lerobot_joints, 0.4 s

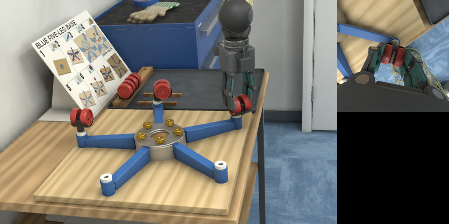R joints 137 29 26 133 -76 -39 -46, 533 -169 116, 1 0 -100, -87 -50 -1, 47. Torso joints 625. Base. Camera 481 1058 657, 18 -89 -42, -98 -15 -10
{"j1.pos": 137.3, "j2.pos": 28.9, "j3.pos": 25.9, "j4.pos": 132.9, "j5.pos": -75.5, "j6.pos": -39.3, "j7.pos": -46.3, "grip.pos": 42, "t1.pos": 624.5, "forward.pos": 0.0, "left.pos": 0.0, "turn_left.pos": 0.0}

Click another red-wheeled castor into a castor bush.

{"j1.pos": 137.6, "j2.pos": 28.7, "j3.pos": 25.9, "j4.pos": 133.0, "j5.pos": -75.3, "j6.pos": -39.2, "j7.pos": -46.3, "grip.pos": 34, "t1.pos": 623.6, "forward.pos": 0.0, "left.pos": 0.0, "turn_left.pos": 0.0}
